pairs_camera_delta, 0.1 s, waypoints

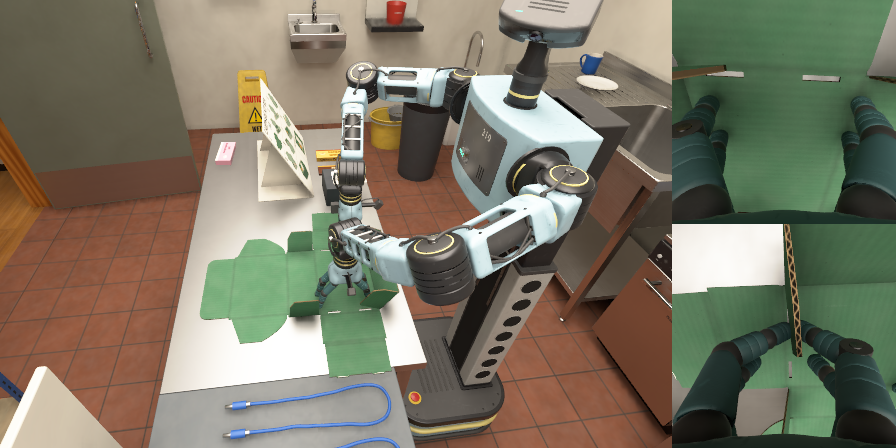R 38 33 1144, -1 75 66, 9 66 -74, 0, tips 19 1 127, 19 14 131, -19 31 131, -19 -31 131. L 21 188 1025, -2 75 66, -99 9 -13, 112, tips 19 67 131, 19 -65 131, -19 -65 132, -19 67 131. Base. Camera 834, 2 -75 -66

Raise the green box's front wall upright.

R: position x=-21 y=+21 z=+14 rotation rx=-0.1 ry=-0.4 rz=+0.6 thumb thumb_x=+0 thumb_y=+7 thumb_z=-4 index index_x=+0 index_y=-13 index_z=-5 middle middle_x=+0 middle_y=+0 middle_z=+0 ring ring_x=+0 ring_y=+1 ring_z=+0 | L: position x=+0 y=+9 z=+5 rotation rx=-0.4 ry=+0.0 rz=+0.2 grip=-11 thumb thumb_x=-1 thumb_y=-4 thumb_z=+2 index index_x=+0 index_y=+7 index_z=+2 middle middle_x=+0 middle_y=+9 middle_z=+3 ring ring_x=+0 ring_y=-8 ring_z=+3 | base forward=+0 left=+1 turn_left=+0.0
